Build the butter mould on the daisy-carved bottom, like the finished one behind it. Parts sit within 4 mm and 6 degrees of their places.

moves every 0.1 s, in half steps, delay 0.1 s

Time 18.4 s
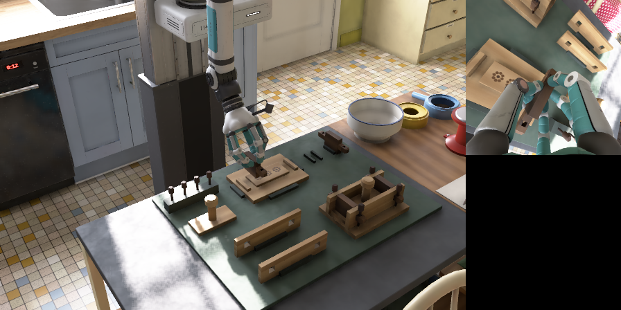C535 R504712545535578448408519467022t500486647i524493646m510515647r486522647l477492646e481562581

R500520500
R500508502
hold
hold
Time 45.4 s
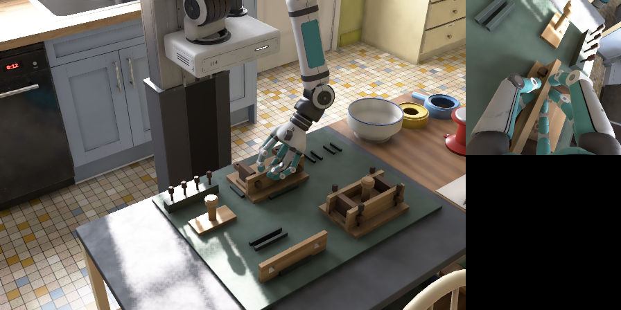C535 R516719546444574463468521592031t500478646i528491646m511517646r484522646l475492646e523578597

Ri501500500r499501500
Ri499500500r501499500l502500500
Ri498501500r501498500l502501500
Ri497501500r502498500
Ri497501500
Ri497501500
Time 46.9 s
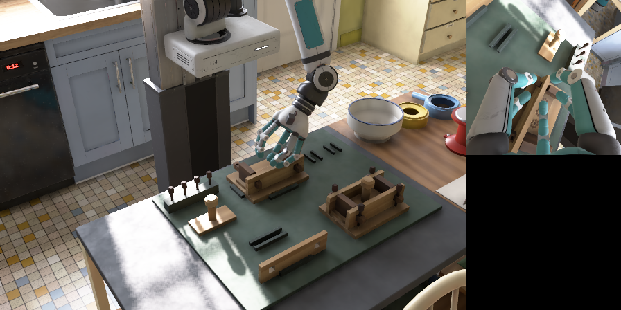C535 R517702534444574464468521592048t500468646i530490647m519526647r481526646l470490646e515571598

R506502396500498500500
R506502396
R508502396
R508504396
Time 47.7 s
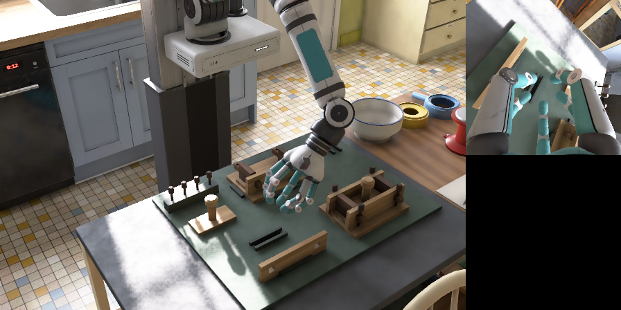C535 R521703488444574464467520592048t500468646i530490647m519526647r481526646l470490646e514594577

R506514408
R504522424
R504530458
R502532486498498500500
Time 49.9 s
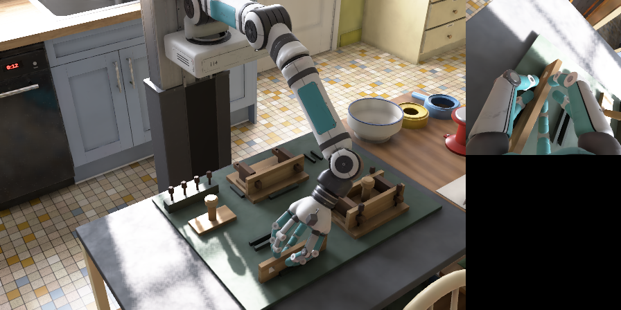C535 R522723469444574463466521592033t500475646i523493647m514519646r486520647l476492647e515622569

Rt500504501i499500500m497496500r503496500l505502500
Rt500504500m497496500r503496500l505502500
Rt500505500i500500499m497496500r500500499l501500500
Rt500505500m497496500r499500499
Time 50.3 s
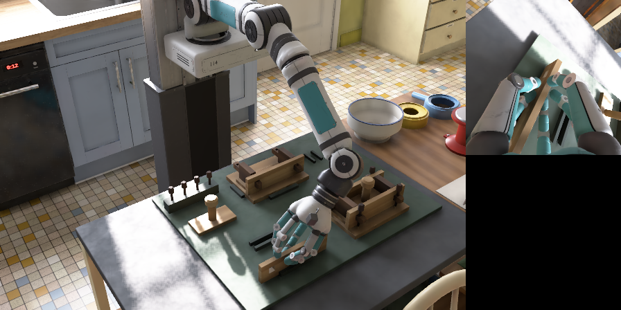C535 R522723469444574463466521592024t500480646i523493647m511515647r488518647l480493647e516622569

Rt500505500m497496500
Rt500505500m497496500r499500500
Rt500505500m497496500
Rt500505500
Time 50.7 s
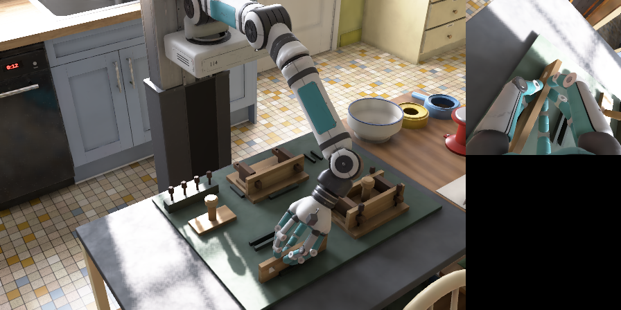C535 R522723469444574463466521592017t500486647i523493647m508511647r487518646l480493647e515622569

Rt500502499i496501499m497496498r502497499l505502498
Rt500504496i492503496m495493494r505493496l509504495
hold
R498484502m496493495r502495497l505503497
R498464502t500502499i496502499m498494497r499498500l502503500
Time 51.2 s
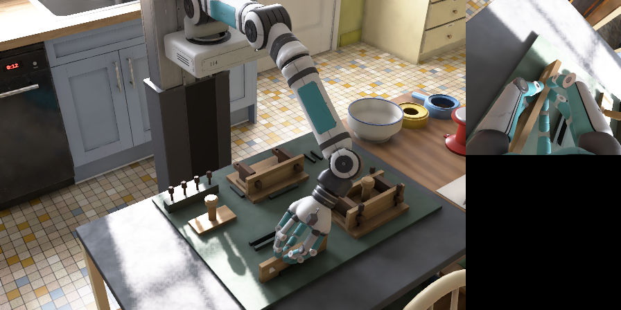C535 R522722469444574463466521592013t500487646i521493646m506511646r490516645l483493645e515622569

R496444516i498501500m499494497r498498500l501503500
R491436539m499493497l502504499
R485446567t500503498m499493496r499496499l503505498
R478466588t500504498i498500499m498492496r500496499
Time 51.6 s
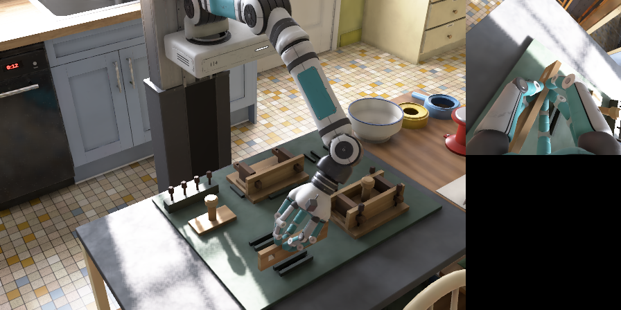C535 R522713473444574463466521592014t500487646i519494645m506511646r490516645l483493646e515610571

R474480604i497501499l504505498
R473484609m498492496r500495498l504505497
R473484611
R473484611r499495498
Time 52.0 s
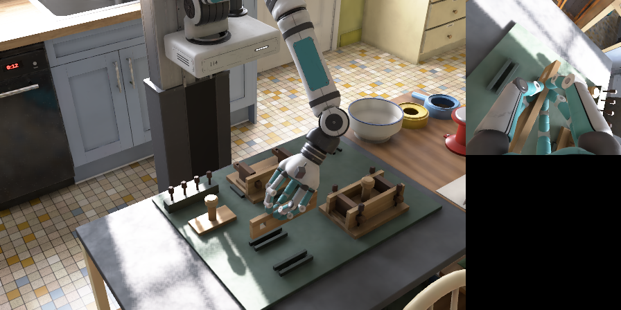C535 R516707497445574462466521592013t500487646i519494645m506510646r490516645l483493646e513585582

R473484609l503506498
R473484609
R473484611
R473484611m499491496
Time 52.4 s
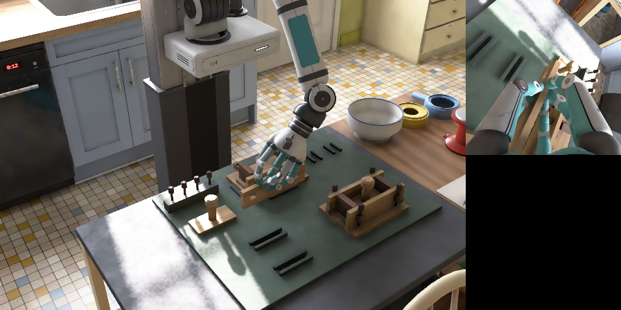C535 R511704521445574462466521592013t500487646i519494645m506510646r490516645l483493646e511572594

R473484609
R473486609
R473488609
R473488609
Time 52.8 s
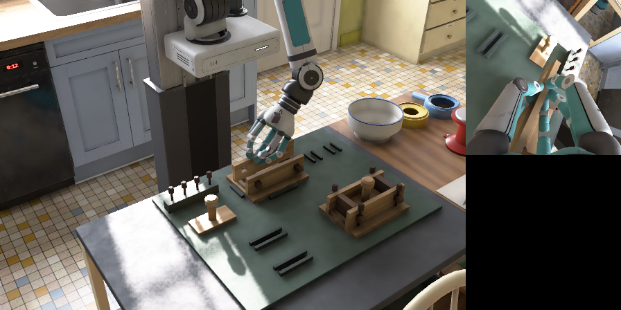C535 R506701545445574462466521592013t500487646i519494645m507510646r490516645l483493646e509563605

R474500607
R474520604
R480550576t500504498r498495499l503507498
R489578539
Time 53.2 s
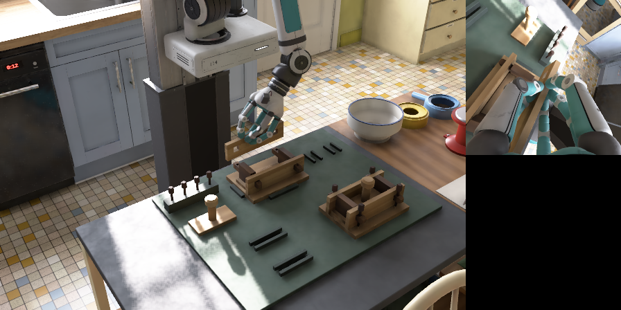C535 R501703567444574462466521592013t500487646i519494645m507510646r490516645l483493646e513561612

R496576514
R497556504
R498530500
R498512500
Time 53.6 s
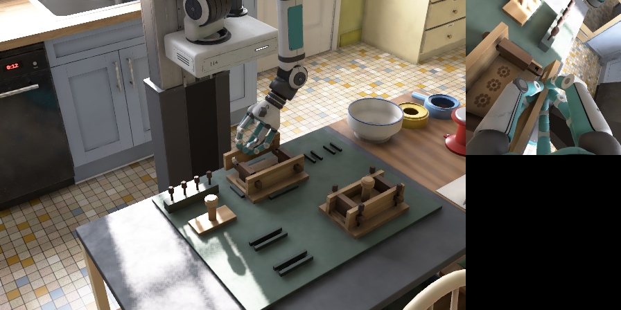C535 R500717570444574463466521592014t500487646i519494645m507510646r490516645l483493646e522571605

R498502500
hold
hold
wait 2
R498500498498502500500
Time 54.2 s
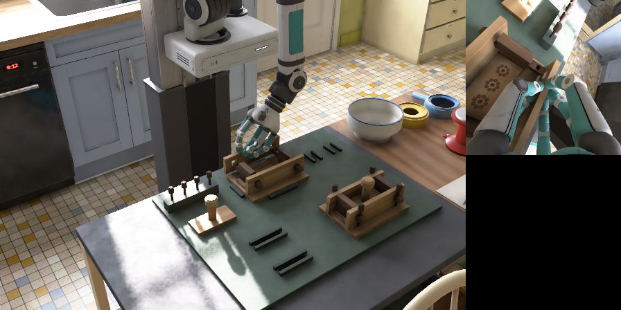C535 R500718570444574463466521592014t500487646i519494645m507510646r490516645l483493646e522571605

R499500494496504501500
R501500490
R503500490498500500500
R506498489r498494498
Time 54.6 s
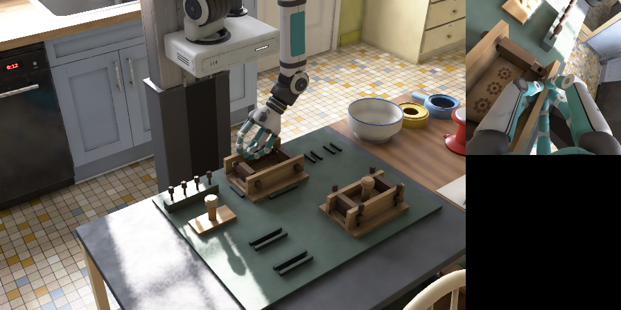C535 R501718569443573462468522592014t500487646i519494645m507510646r490516645l483493646e523572604

R508498485
R508498483
R508498483
R511498481
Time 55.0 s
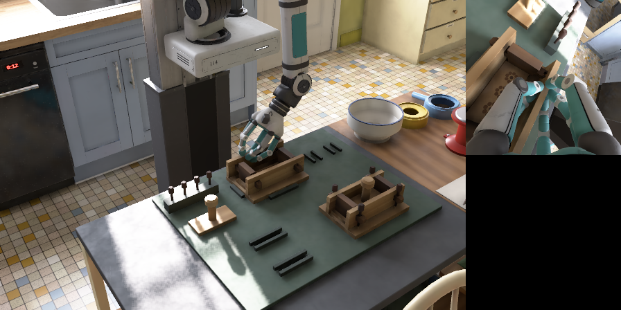C535 R503718565443573462468523592014t500487646i519494645m507510646r489516645l483493646e523573603

R511498481
R510498485
R508500487t500503499i499501499m499493497r499496499l503505498
Rt500501500m500498499r500498500l501502500
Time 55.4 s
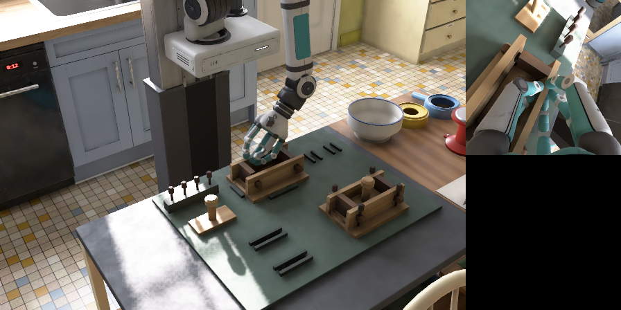C535 R506718561443573462468523592014t500487646i519494645m507510646r489516645l483493646e523574602

Rt500499500i501500500m500501500r499500500l499500500
Rr499500500
Rm501500500r499501500l499500500
Rt500499500i502499501m501500500r498501500l498500500
Rt500497500i504498501m503502500r497503500l496500500
Rt500491500i507497501m506507500r494506500l492499500
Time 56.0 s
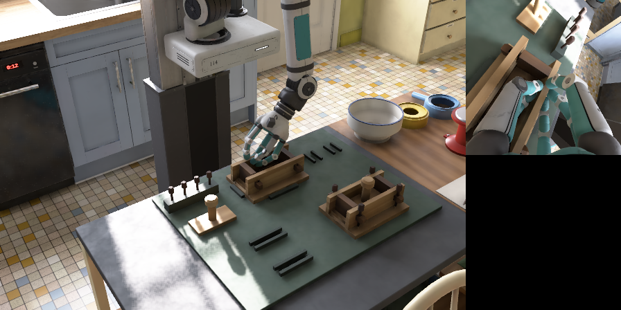C535 R506718561443573462468523592018t500485646i521493646m508512647r488519646l480492646e523574602

Rt500487500i510497500m509511500r492509500l490498500
Ri509497500m507510500r494507501
Ri505499500r497504501l497499500
Rm502503500r499500500
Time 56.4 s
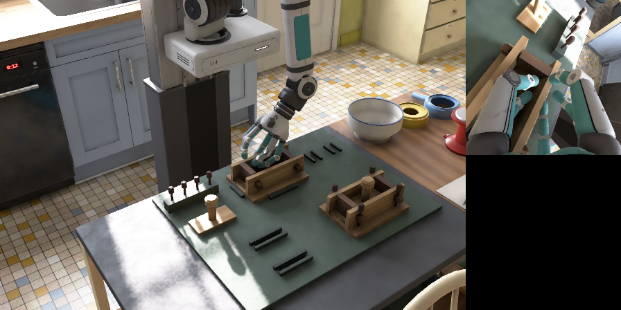C535 R506719561443573462468523592042t500472646i530490646m516522646r481526646l472490646e523574602

Rt500499500i499500500r500499500
Rr501498500
Ri497501500r502498500
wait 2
R498480500t500496500i503499500m503503500r498502500l497499500
R498458500t500500501i500500501m499499500r500499500l501501500
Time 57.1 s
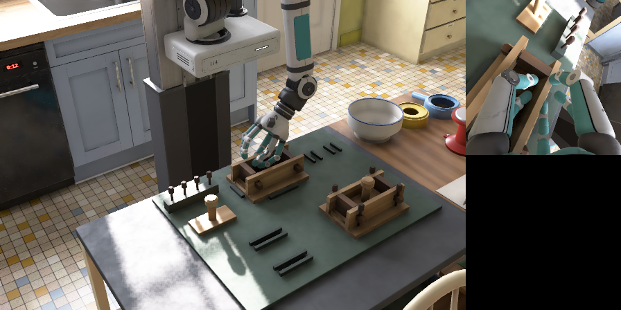C535 R506718561443573462468523592042t500471646i527491646m517523646r483524646l472491646e522573602

R493440493498494498500t500504500i496501500m497496500r502496500l505502500
R486436484497486494500t500509500i492503500m496494500r505493500l509503500
R475456462498476488500t500505500i495502500m497496500r504495500l504501500
R465482443500464486500t500504500i496501500m497496500l505501500
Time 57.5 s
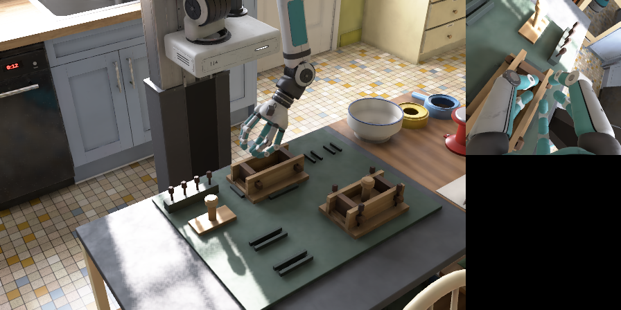C535 R504706558449574457462525589034t500476646i524492646m515520647r485520646l477492647e511562608

R462496438502460484500t500501500i499500500m499499500r501500500l501500500
R463500445504462482500t500504499i495502498m497495498r503496498l506502498
R464500453507462481500t500501500i498501500m499498500r501499500l501501500
R466498465508462483500i499500500m499499500l501501500
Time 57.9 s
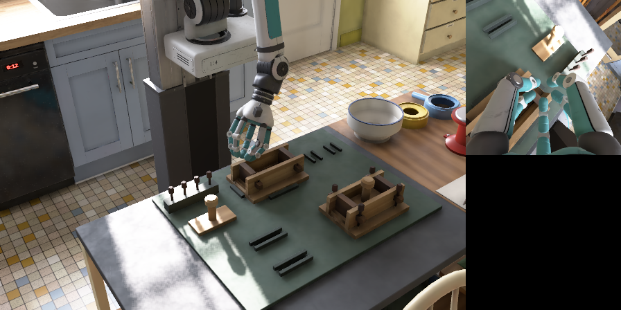C535 R497706545472581448442529576026t500479646i520494646m512517646r488518646l480493646e496558604

R469498476510462487500t500503498i496501498m497496498r502496498l504502498
R468498484515458494500t500501500i499500500m500500501r500500501l500500501
R467498488520452503500t500501500i498501500m499498500r501499500l502500500
R467498492521450509500t500503499i495502498m497496498r503496498l505501498
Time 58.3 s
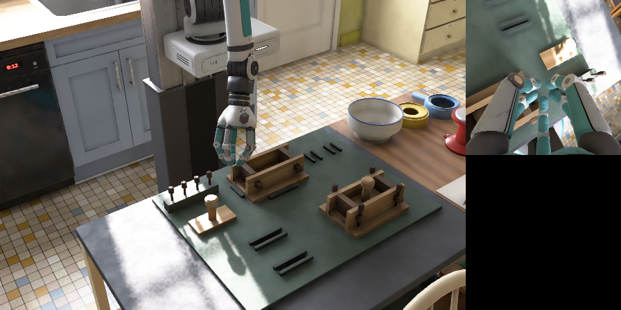C535 R491706540494587451424527558023t500481646i518494645m511515646r488516646l482494646e484555604

R470498496521450511500t500499501i501500501m501501500r500500501l499500500
R476498499519452511500r499501501
R478498501515458510500
R479500503513460508500l498499501
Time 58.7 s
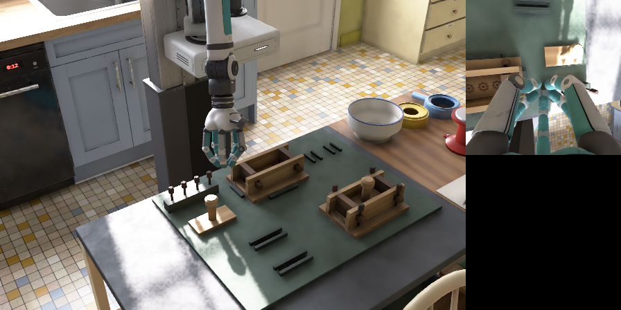C535 R486706540502593463407515533022t500480646i518494646m511515646r489516646l482494645e479555604

R477500505514456504500
R475500505514450502500
R475500507516444504500
R475500505515444506500
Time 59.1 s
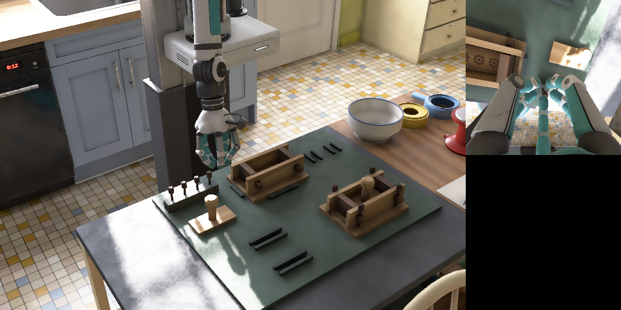C535 R481706541510597476400509497025t500480647i519494646m512516646r488517646l481494646e474555602

R479500505517448510500
R481500504516450514500
R483502504516454516500
R488506502516460516500
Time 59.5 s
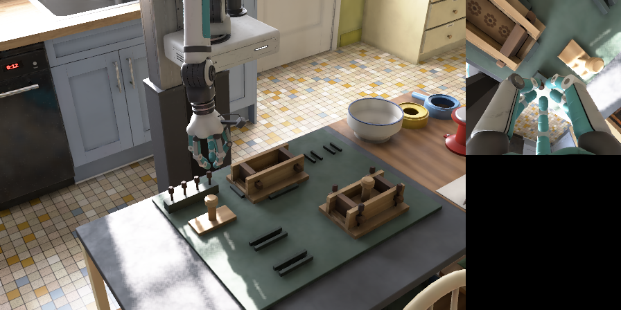C535 R477707542508599492408504460025t500480647i519494646m512516646r488517646l481494646e473557599

R492514503510474513500
R496522503505486509500
R498514502
R500504502502498500500
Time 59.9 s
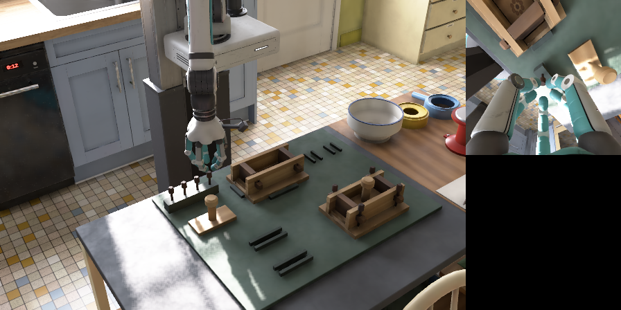C535 R475710543500600499416500445025t500480647i519494646m512516646r488517646l481494646e474560595

hold
hold
hold
R500514502
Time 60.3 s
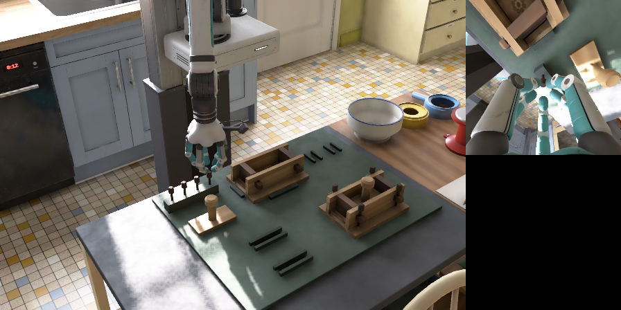C535 R475710543500600500417500444025t500480647i519494646m512516646r488517646l481494646e474560595

R501528504t500502500i499500500m499499500r501499500l501500500
R501528504t500505500i496501500m497497500r503496500l504501500
R500522500t500505500i495501500
R500512502t500505500i495501500m497496500r503496500l504502500
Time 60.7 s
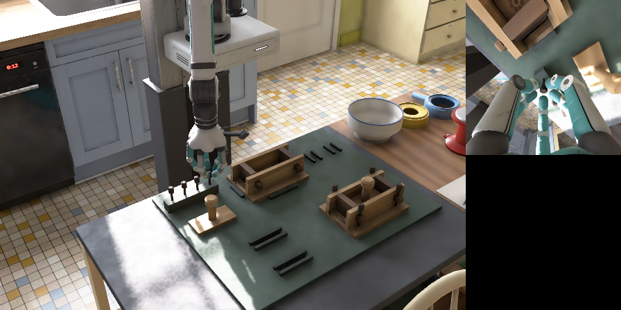C535 R475716543500600500417500444020t500483647i517494647m511515646r489515647l482494647e474563591

Rt500505500i495502500m497496500r503496500l505502500
Rt500505500i495502500m497496500r503496500
Rt500501500m500499500r500499500l505501500
Rt500504498i496501497m497496497r503496497l504501498
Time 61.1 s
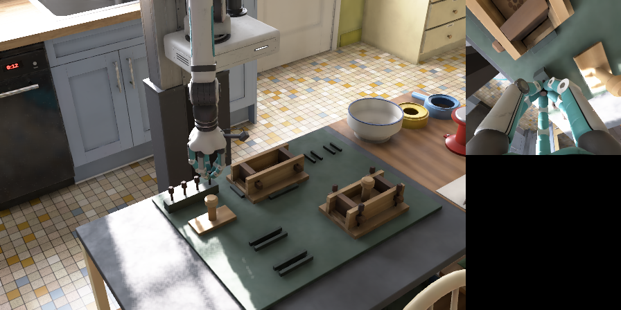C535 R476717543500600500417500444013t500487648i513496648m509512647r491512648l487496647e474564590

Rt500508495i490503493m494491493r507491493l509503494
Rt500512493i485505490m491487490r510487490l514505490
Rr510487491
R498496502
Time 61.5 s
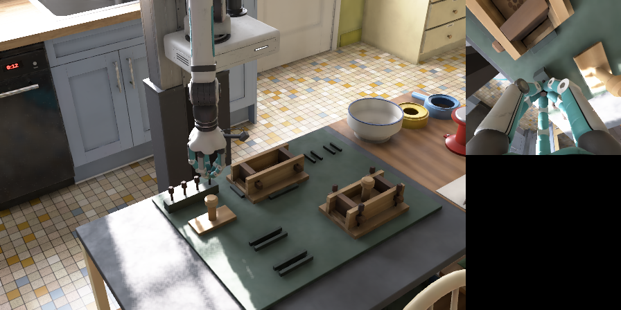C535 R476717543500600500417500444010t500488647i512496646m508511646r492511646l488496646e474564590

R498480502m491488492l513504492
R500460502
R500434502
R506418503
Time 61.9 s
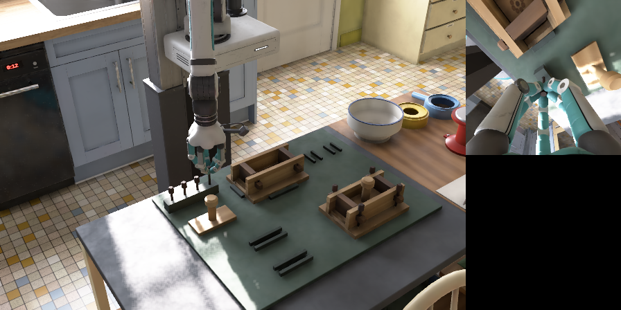C535 R475709543500600500417500444010t500488647i512496646m508511646r492511646l488496646e474559596

R535422511
R568440517
R590466520
R600486523
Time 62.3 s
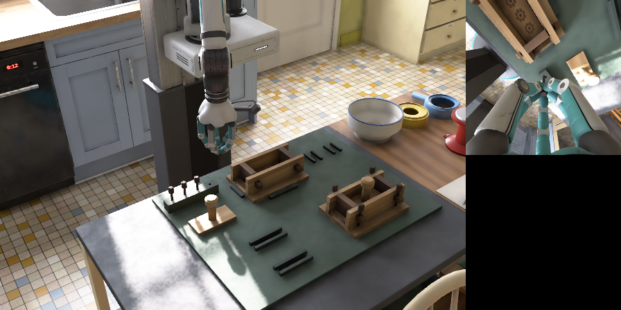C535 R488696546500600500417500444010t500488647i512496646m508511646r492511646l488496646e479553608

R602494525
R602496524
R602498524
R602498524
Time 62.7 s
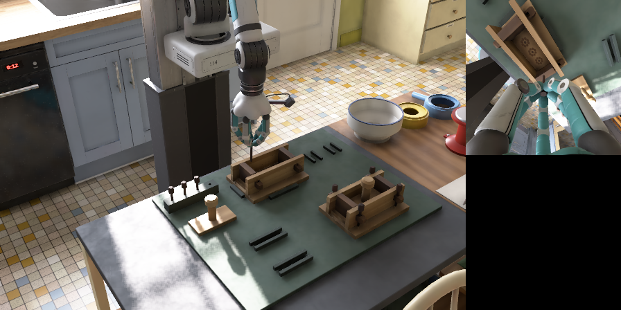C535 R511695551499600500417500444010t500488647i512496646m508511646r492511646l488496646e487553610

R602496524
R598498523
R590508522
R576518518
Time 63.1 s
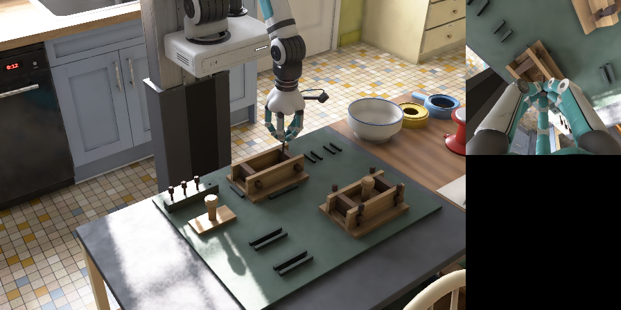C535 R532695555499600500417499444010t500488647i512496646m508511646r492511646l488496646e496555610

R543526510
R512530504
R498520502
R496508501
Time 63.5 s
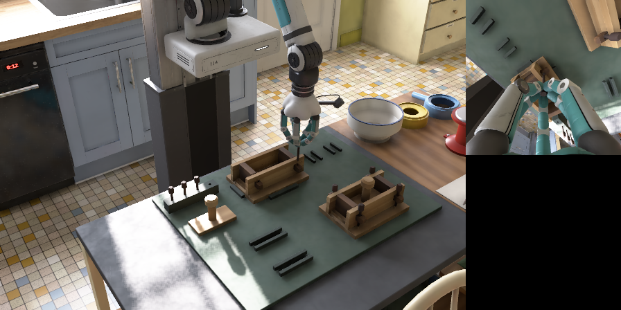C535 R538701557500600500417500444010t500488647i512496646m508511646r492511646l488496646e501558607

hold
hold
R498498500m490489491
hold
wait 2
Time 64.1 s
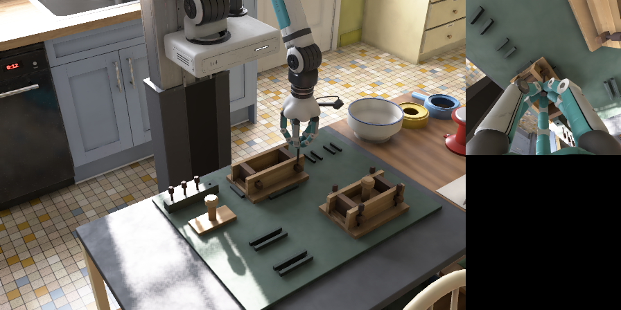C535 R538701557500600500417500444010t500488647i512496646m508511646r492511646l488496646e501558607

R496504499500500498500
R494508499
R494512499
R496514499
R498522500
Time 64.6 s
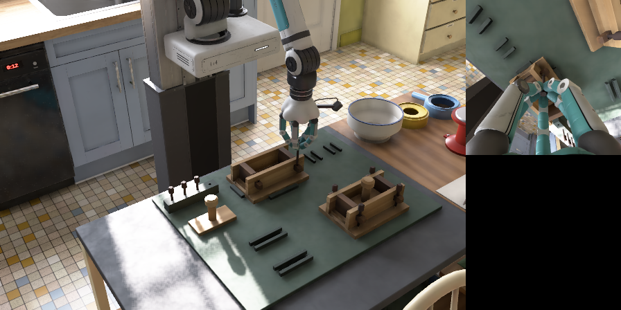C535 R538704556501600500417501444010t500488647i512496646m508511646r492511646l488496646e502559605

R498528502
R498530502
R498530502500500498500
R498526500
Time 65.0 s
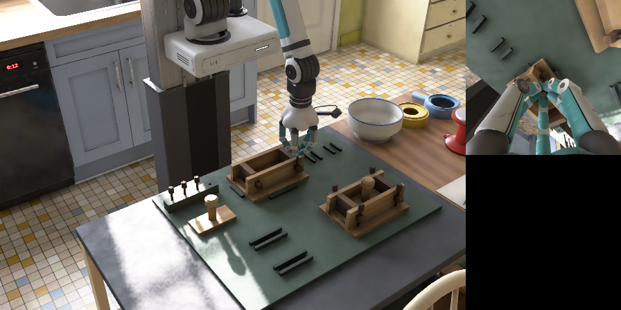C535 R538710557501600501417501444010t500488647i512496646m508511646r492511646l488496646e505563601

R498518500t500508495i489503494m493492494r508491493l510503495
R498508502t500503498i496501498m497497498r503497498l503501498
Rt500499500i501500500m500501500r499500500l499500500
hold
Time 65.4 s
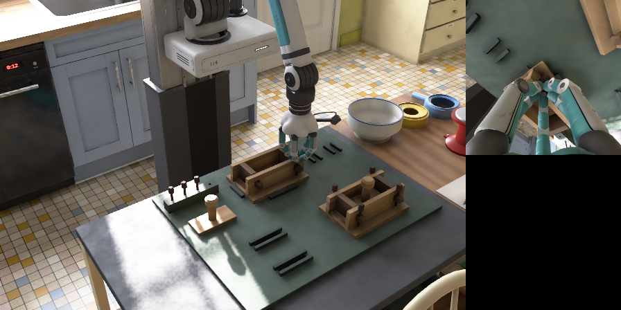C535 R538713556501600501417502444011t500487647i512496646m508511646r492511647l487496646e506564600

Rt500499500i501500500m500501500r500501500
Rm501501500r500501500l499500500
Rt500497500i503499500m502502500r499503500l497499500
Rt500496499i505498499m503504499r497504499l495498499
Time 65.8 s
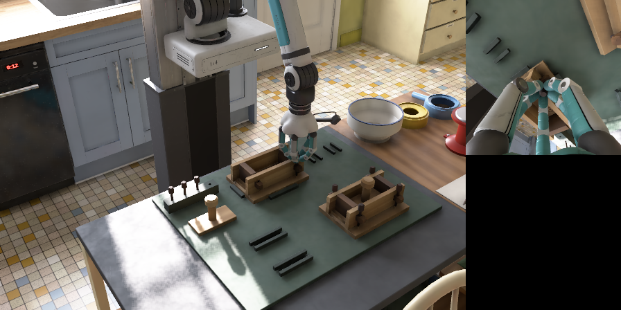C535 R538714557501600501417502444015t500486647i514496647m509513647r491513647l486496646e506564600

Rt500496500i504499500m502503500r498503500l497499500
Ri502499500m501501500r499501500
hold
hold
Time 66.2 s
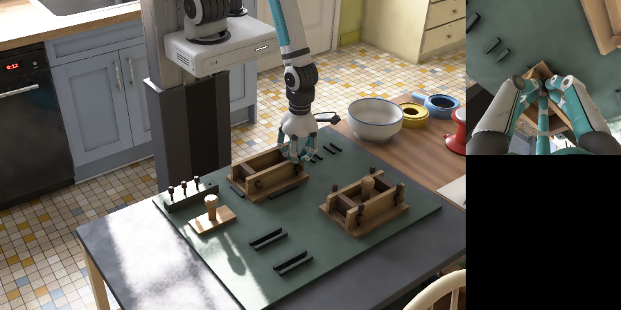C535 R538714557501600501417502444022t500482647i518494646m511516646r489516647l482495646e506564600

hold
hold
hold
R498478500t500496500i504499500m502503500r498503500l497499500
